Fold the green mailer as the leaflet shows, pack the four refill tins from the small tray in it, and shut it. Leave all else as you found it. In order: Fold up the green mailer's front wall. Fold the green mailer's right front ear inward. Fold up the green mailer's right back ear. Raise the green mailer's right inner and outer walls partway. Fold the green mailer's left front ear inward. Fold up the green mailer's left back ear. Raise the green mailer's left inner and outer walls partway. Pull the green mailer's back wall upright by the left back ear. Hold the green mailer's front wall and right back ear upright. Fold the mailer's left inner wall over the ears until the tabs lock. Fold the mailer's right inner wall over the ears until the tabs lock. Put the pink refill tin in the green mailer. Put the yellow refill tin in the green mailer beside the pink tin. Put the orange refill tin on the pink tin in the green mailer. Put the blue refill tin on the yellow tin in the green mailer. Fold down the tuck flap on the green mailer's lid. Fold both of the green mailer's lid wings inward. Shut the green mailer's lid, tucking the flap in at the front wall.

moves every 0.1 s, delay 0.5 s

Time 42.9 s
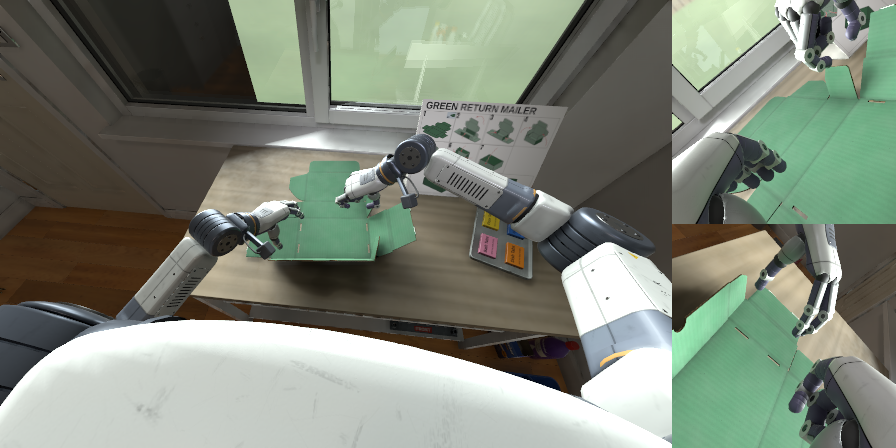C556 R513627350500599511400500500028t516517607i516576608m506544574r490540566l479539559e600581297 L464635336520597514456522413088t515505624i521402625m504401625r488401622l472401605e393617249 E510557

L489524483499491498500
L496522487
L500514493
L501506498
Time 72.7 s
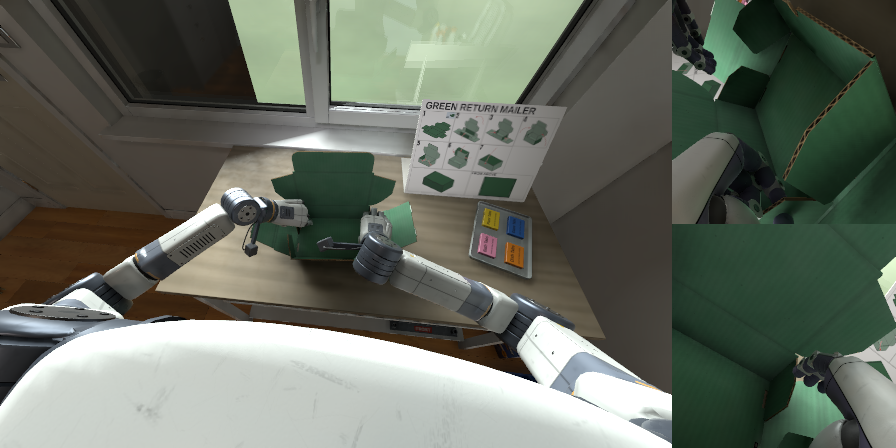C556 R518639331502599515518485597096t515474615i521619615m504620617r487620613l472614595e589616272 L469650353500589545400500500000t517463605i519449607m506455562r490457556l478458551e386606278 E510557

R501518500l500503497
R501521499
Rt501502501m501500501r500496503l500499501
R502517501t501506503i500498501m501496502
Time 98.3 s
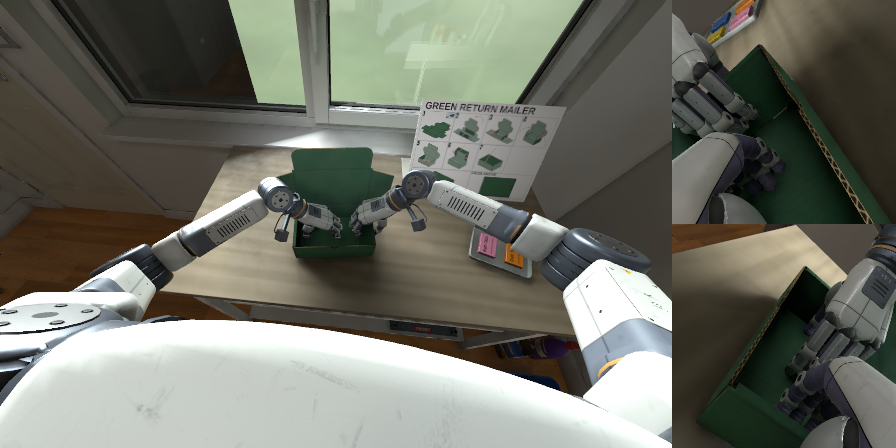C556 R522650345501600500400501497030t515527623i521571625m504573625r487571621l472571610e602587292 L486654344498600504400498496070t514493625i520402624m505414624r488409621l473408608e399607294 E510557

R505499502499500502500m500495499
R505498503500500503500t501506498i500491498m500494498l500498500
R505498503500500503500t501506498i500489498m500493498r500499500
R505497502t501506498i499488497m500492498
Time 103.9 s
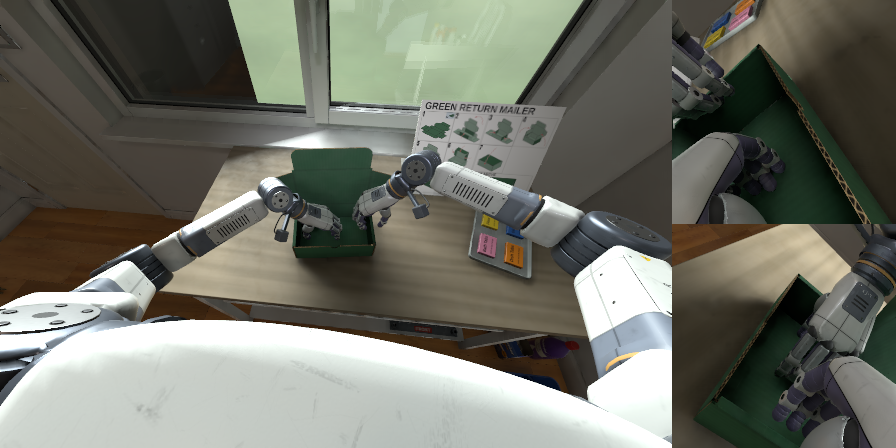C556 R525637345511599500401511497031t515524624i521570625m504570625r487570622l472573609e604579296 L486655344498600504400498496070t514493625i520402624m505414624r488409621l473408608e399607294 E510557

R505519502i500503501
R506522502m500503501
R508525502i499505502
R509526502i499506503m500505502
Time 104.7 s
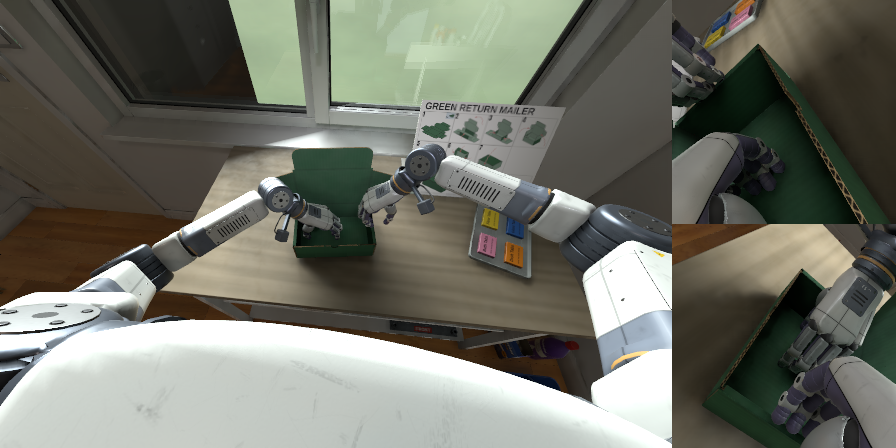C556 R528636346515599501401515497027t515524624i521566623m504567624r487570622l472573609e605577297 L486654344498600505400498495070t514492625i520403624m504413624r488409621l473408608e399607295 E510557

R508523503i499513504m500508503
R507517503m500508503
R504511503i500514503m500508503
R502504502i500514502
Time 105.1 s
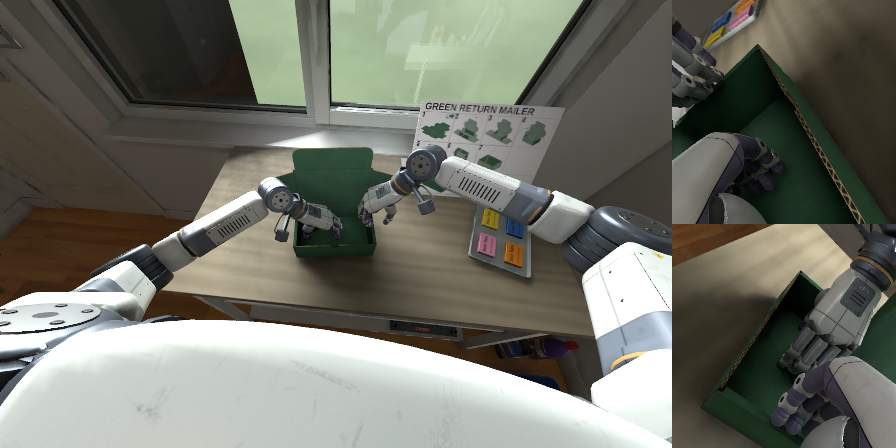C556 R528636346514599501401514497027t515524624i521565623m504566624r487570622l472573609e605577297 L486655345498600505400498495070t514492625i520403624m504412624r488409621l473408608e399608295 E510557

R500497502 L496511501
R498489502i500508500m500503501 L496504500
R499484501i500494498m500499499 L496494500
R502486497i500491498m500495498 L497482499t500502499
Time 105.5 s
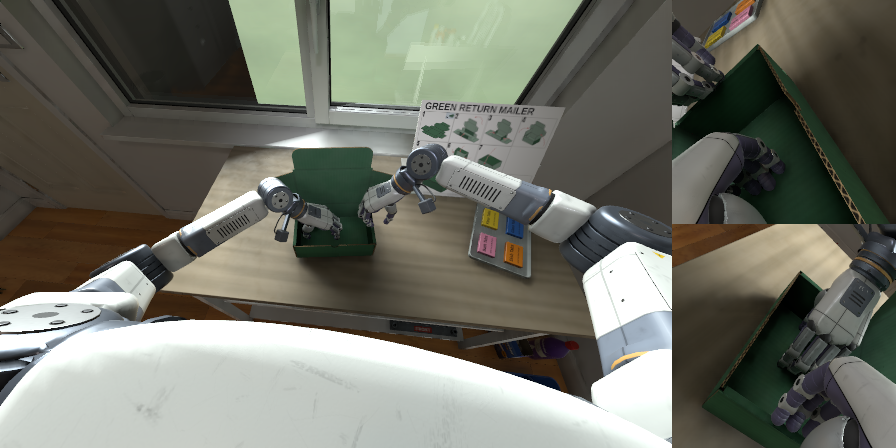C556 R528635346514599500401514497029t515524624i521567625m504570625r487570622l472573609e605577297 L486654344498600505400498495070t514493625i520403624m504413624r488409621l473408608e399607295 E510557

R506489494i500493499m500495498 L500467499m500499500
R508489493i500496500 L500456498
R507490494 L500453497
R506491495 L500455498500500500500
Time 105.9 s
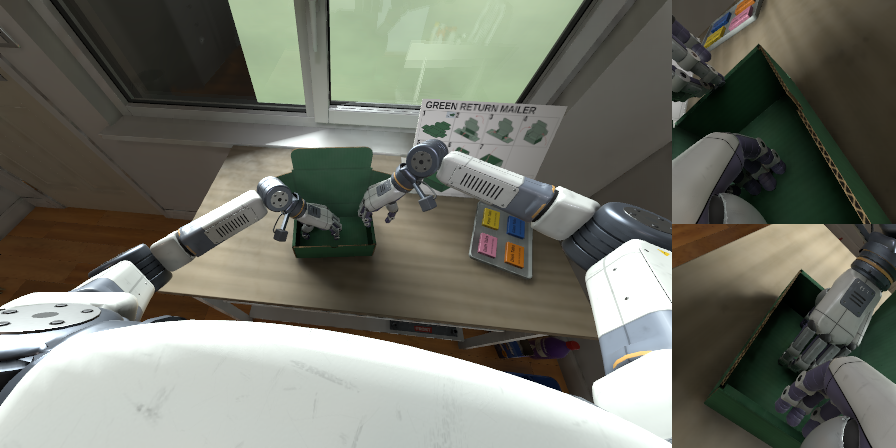C556 R528633345517599500401517497039t515524624i521580627m504576628r487570622l472573609e605575296 L485654343497600503400498496072t515495625i520405624m504412624r488409621l473408608e398607293 E510557

R504495497e505493498 L500468498
L500484499
L500497500
hold
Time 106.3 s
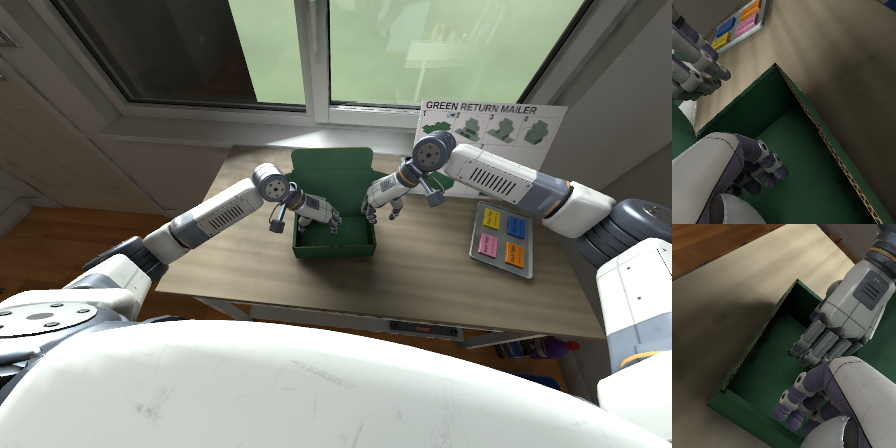C556 R530627343517598500402517497031t515524624i521571626m504571625r487570622l472573609e608572294 L485642342495600503400495495072t515497624i520410625m504409625r488409621l473408608e397603296 E510557

hold
R500500500
hold
R499499498 L500500499
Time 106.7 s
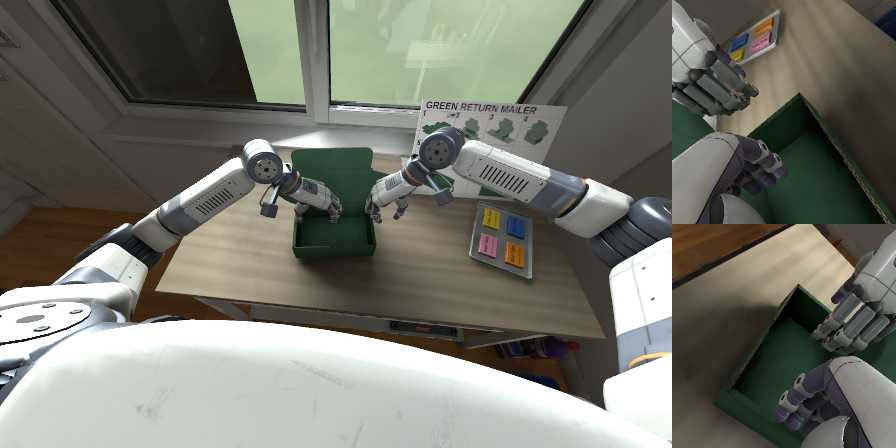C556 R532624341517598500402517497031t515524624i521570626m504570625r487570622l472573609e610570293 L485628341495600503400495495073t515497624i520410625m504409625r488409621l473408608e396599300 E510557

R499499498 L500500498
R500499499
hold
hold
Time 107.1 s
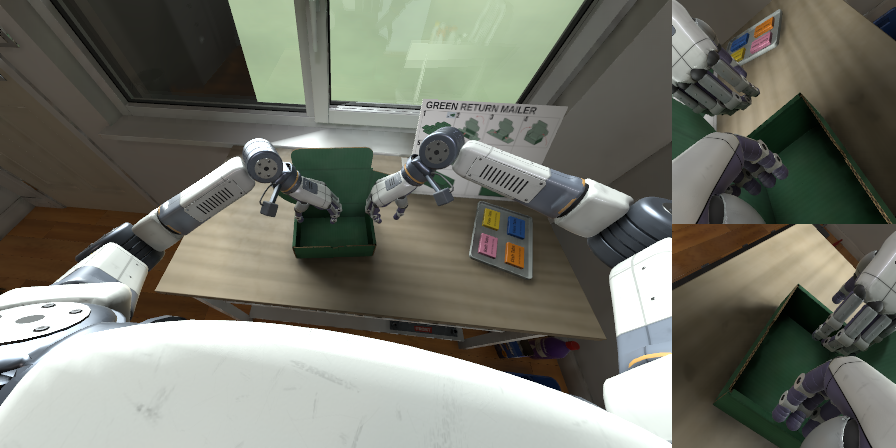C556 R532624341517598500402517497031t515524624i521570626m504570625r487570622l472573609e610570293 L485628341495600503400495495073t515497624i520410625m504409625r488409621l473408608e396599300 E510557

R511505501501508500500t500496500i500504500m500503500r500504500l500504500 L490499498500495500500t500495500i501504500m500504500r500504500l500503501
R523509502501517501500t500484500i500516500m500515500r500516500l500515500 L480496495500489499500t500493500i501506500m500511500r500505500l500505501
R533511502502523502500t500473500i500527500m500522501r500527500l500520498 L470493491500483498500i500506500m500505500r500505500l500506501
R538511502503527502500t500477500m500519500r500520500l501517497 L464492489499479498500t500494500i500506500m500505500r500505500l500505500
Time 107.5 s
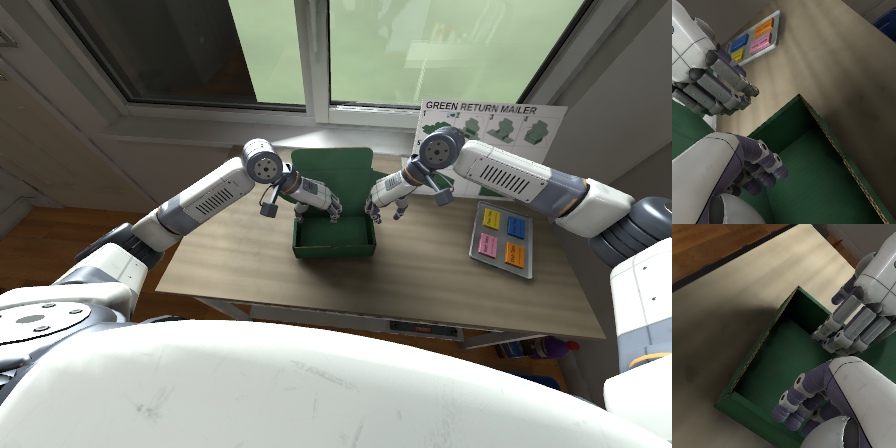C556 R532624340517598500402517497031t515524624i521570626m504570625r487570622l472573609e610570293 L485628341495600503400495495073t515497624i520410625m504409625r488409621l473408608e396599300 E510557

R541510501503528501500m500513500r500512499 L459491489499477498500t500495500i500503500m500501499r500505500l500504500
R542509500502528501500l500504499 L457491489499476498500t500486499i500507500m500505499r500504500
R542507499502528502500l499503499 L458491489499476498500t500496500i500503500m500501500
R541505498503528502500 L462492490500478498500t500503500i500500501
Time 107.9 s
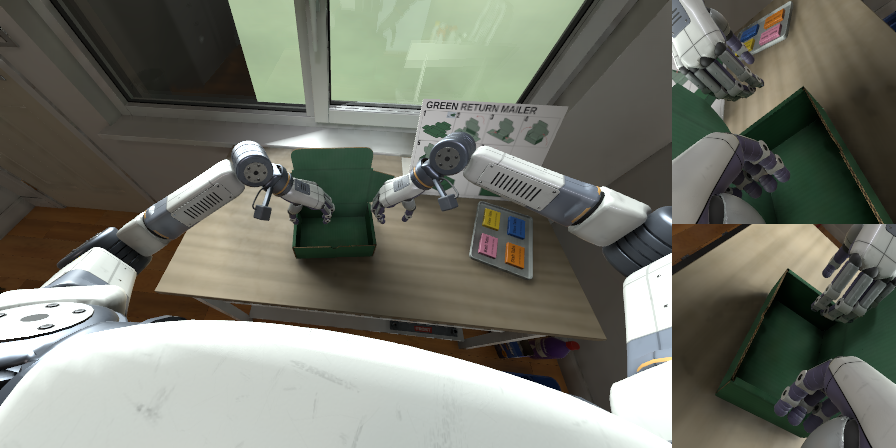C556 R537625341517599499402517508042t515518624i521576626m504576625r487576622l472579610e614570289 L481627340495600503401496488064t515493624i521413625m504414625r488412621l473411609e392598297 E510557

R541504497503529501500 L469493491500483499500i500498500m500500501e473448475
R541504497502529501500 L478495493499488499500e482452485
R540504497502528501500 L488498497499493500500
R540503497502528501500
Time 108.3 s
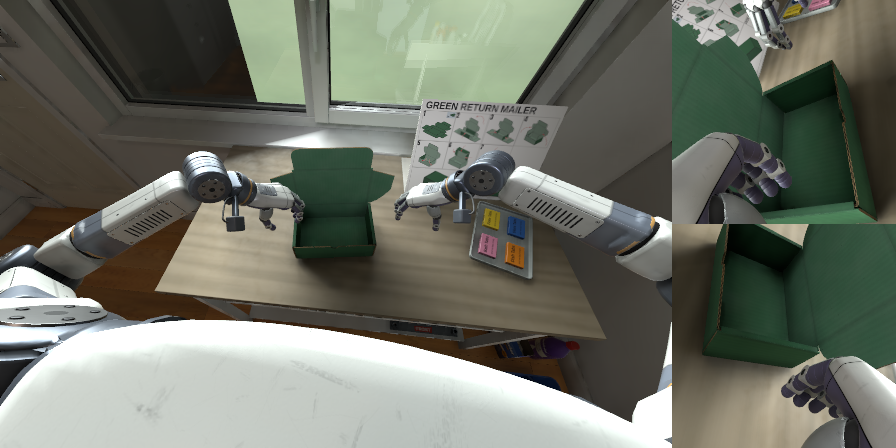C556 R556630341513599496415513551087t515495624i521597626m504597626r487598621l473596606e625570275 L462622335498600501412499452046t515481624i521421625m504420625r488419621l473417609e375588282 E510557

R540503497503529502500
R540503496503529502500
R540503496502529501500
R539502497502528501500 L500500500
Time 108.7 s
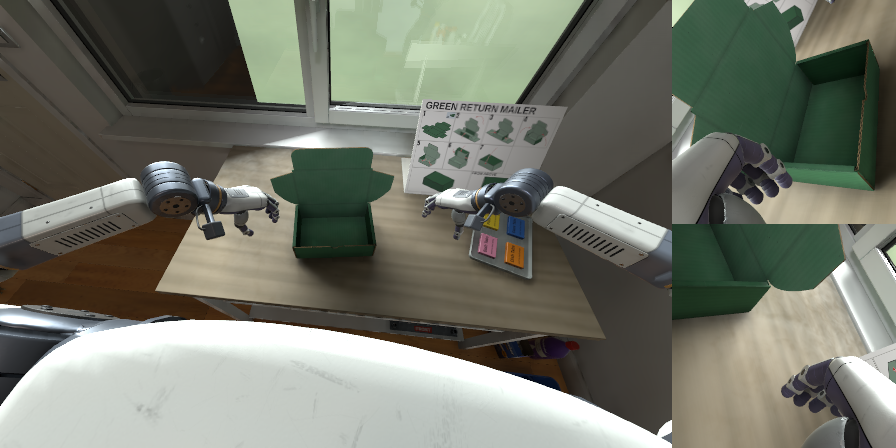C556 R573632341508600495444509582087t515495624i521597626m504598626r487599621l472599605e632569261 L450620331500600500426500433052t515487624i521420625m504420626r488419621l473417609e363567271 E510557

R540503496502528501500e504493485
R541503496503528501500e503493487
R541507496503527501500
R537513496502524501500
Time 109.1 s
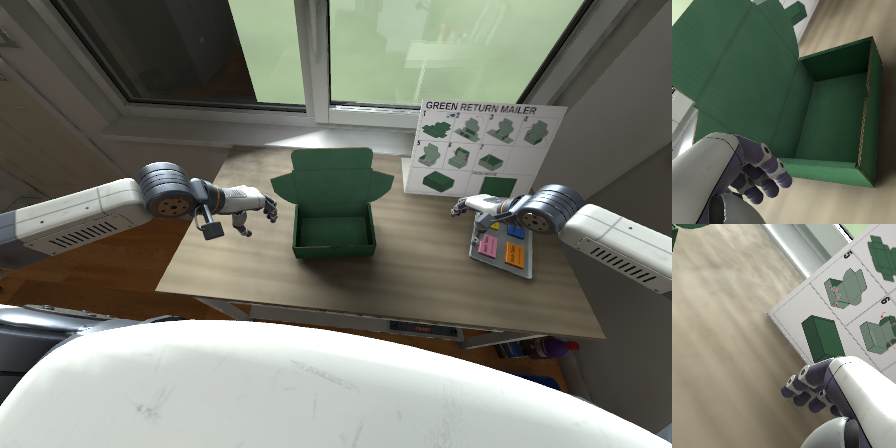C556 R590633339504600496483504598087t515495624i521597626m504598626r487599621l472599605e636567250 L450620331500600500426500433052t515487624i521420625m504420626r488419621l473417609e363565270 E510557

R523520498501515501500
R510524499500507500500
R502519500500502500500
hold
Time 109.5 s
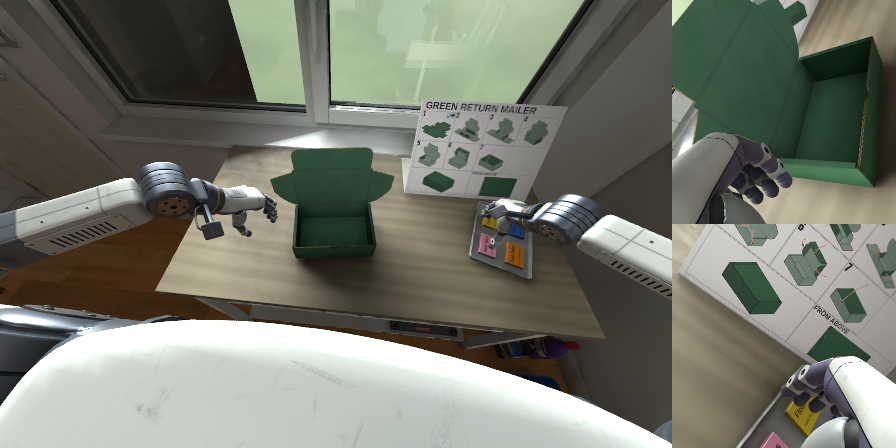C556 R607634338501600499524501597087t515495624i521597626m504598626r487599621l472599605e638564243 L450620331500600500426500433052t515487624i521420625m504420626r488419621l473417609e363565270 E510557

hold
hold
hold
R500507500
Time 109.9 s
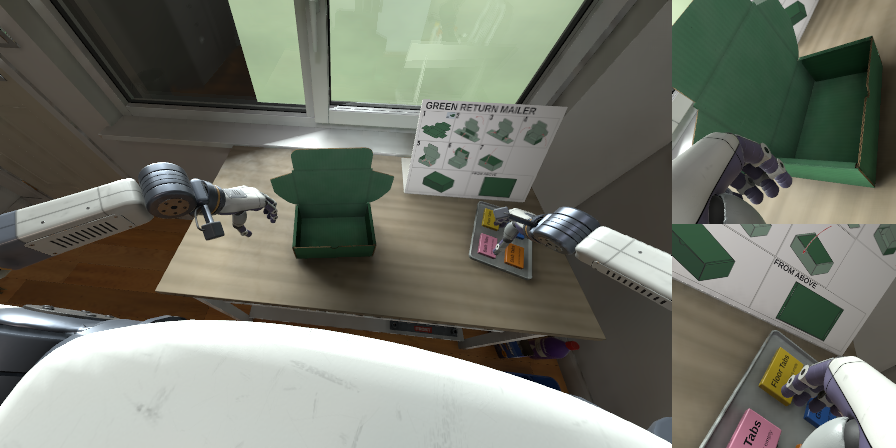C556 R615643337499600500542500591087t515495624i521597626m504598626r487599621l472599605e637566242 L450620331500600500426500433052t515487624i521420625m504420626r488419621l473417609e362565270 E510557

R501514500500501500500
R501520500
R500522500500501500500
R500519500
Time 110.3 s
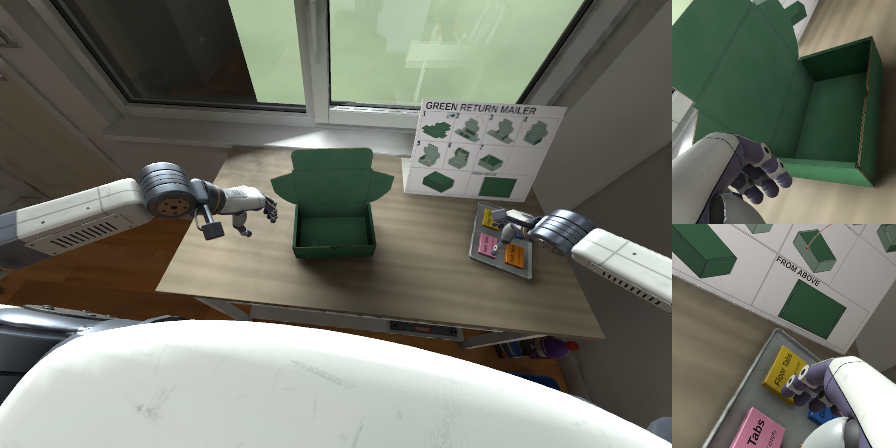C556 R615643337499600500542500591087t515495624i521597626m504598626r487599621l472599605e637567242 L450620331500600500426500433052t515487624i521420625m504420626r488419621l473417609e363565271 E510557

R500514500
R499508500
hold
Rm500501500
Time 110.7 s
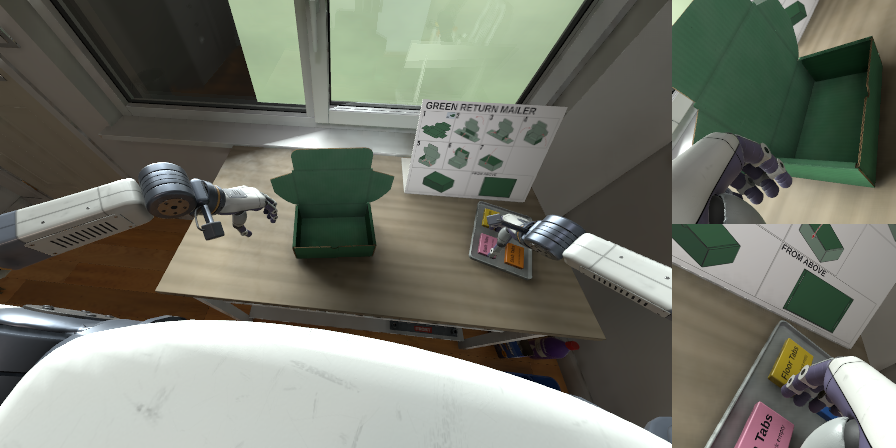C556 R616649337499600500543500590087t515495624i521597626m504598626r487599621l472599605e637569243 L450620331500600500426500433052t515487624i521420625m504420626r488419621l473417609e363565270 E510557

Rt500506500i500496500m500495500r500493500l500496502
R500502499t500512500i500490500m500488500r500487500l501491504
Rt500511500i500490500r500488500l501491503
Rt500502500i500496500m500493500r500498500
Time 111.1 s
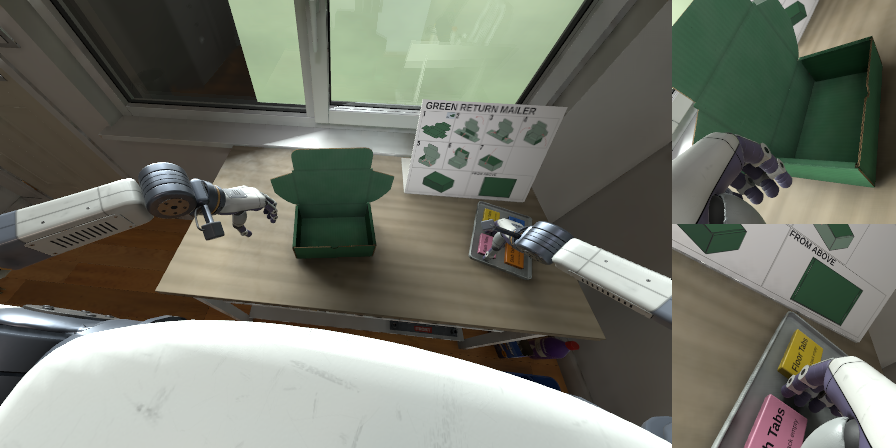C556 R616654337500600501543499590087t515495624i521597626m504598626r487599621l472599605e636572245 L450620331500600500426500433052t515487624i521420625m504420626r488419621l473417609e363565271 E510557

Rt500506501i500501500m500503500l500501500
Rt500514500i500498500m500502500r501500500
Rt500518500i500494500m501500500r501497500l500501500
R501498500m500498500
